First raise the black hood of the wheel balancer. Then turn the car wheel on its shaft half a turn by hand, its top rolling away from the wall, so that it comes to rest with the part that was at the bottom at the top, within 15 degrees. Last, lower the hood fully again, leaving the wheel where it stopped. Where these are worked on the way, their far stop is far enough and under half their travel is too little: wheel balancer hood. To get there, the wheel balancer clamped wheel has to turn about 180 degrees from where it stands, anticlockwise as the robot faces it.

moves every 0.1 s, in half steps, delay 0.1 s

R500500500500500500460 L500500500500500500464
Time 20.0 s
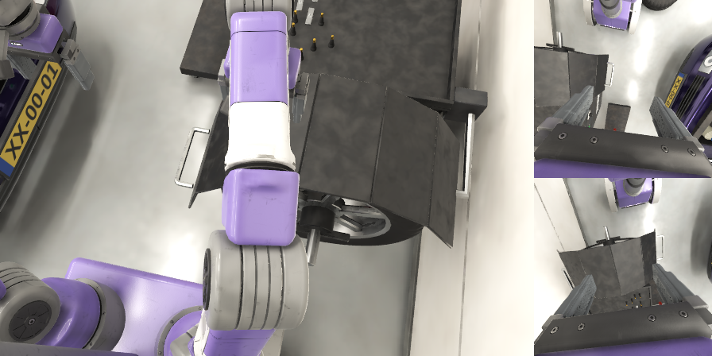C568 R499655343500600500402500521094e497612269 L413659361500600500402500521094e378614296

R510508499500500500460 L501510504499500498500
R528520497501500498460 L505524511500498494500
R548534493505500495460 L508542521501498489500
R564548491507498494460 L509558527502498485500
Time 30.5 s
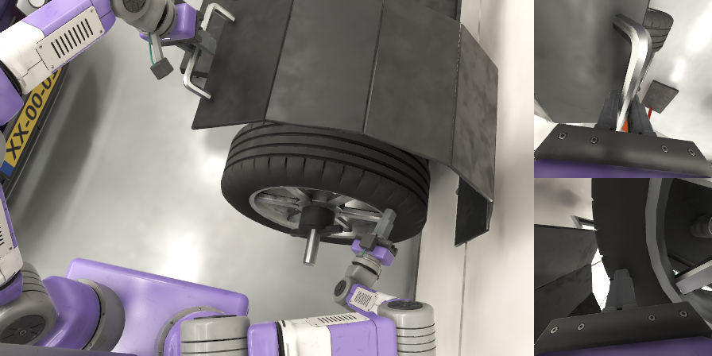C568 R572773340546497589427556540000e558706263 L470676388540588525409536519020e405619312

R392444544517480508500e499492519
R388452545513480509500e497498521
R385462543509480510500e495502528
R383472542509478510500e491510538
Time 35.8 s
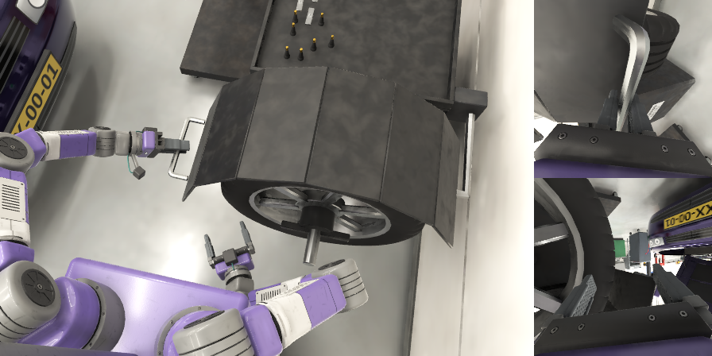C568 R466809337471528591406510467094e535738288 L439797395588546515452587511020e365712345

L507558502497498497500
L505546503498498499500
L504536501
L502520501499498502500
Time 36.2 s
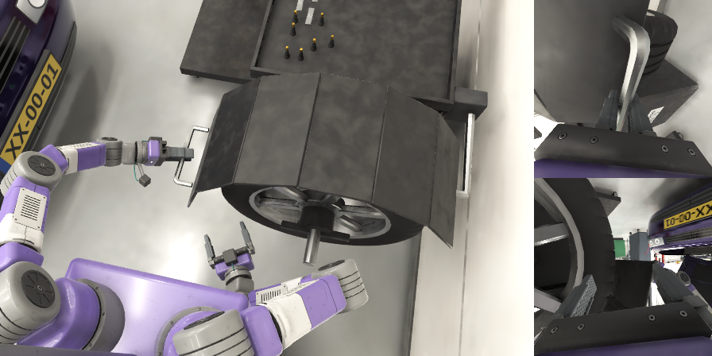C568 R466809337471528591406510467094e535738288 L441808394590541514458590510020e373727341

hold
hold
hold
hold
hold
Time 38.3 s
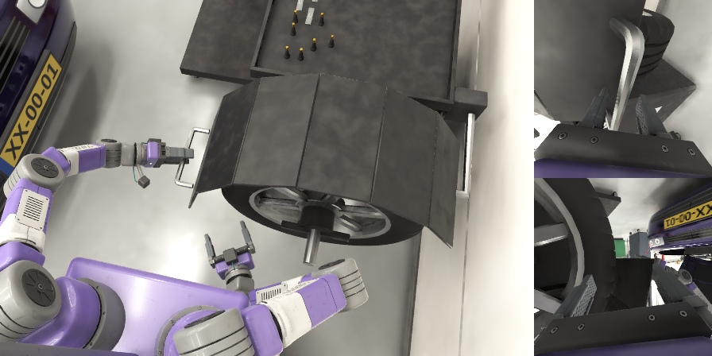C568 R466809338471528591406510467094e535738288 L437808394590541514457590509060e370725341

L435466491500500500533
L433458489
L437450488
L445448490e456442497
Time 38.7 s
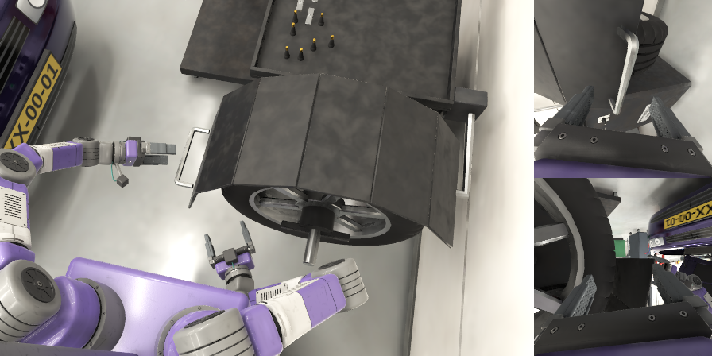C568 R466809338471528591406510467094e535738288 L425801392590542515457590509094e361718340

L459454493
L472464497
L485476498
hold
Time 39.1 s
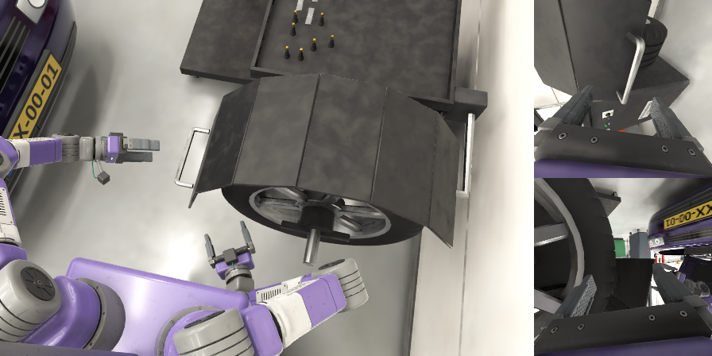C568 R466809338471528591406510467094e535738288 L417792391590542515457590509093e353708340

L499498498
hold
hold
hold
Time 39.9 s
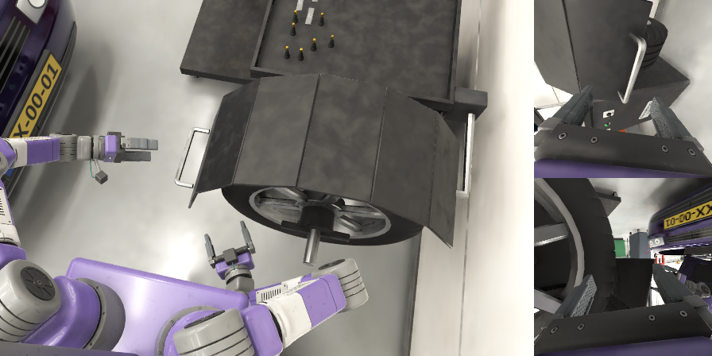C568 R466809338471528591406510467094e535738288 L416791390590541514457590509093e352706339

done
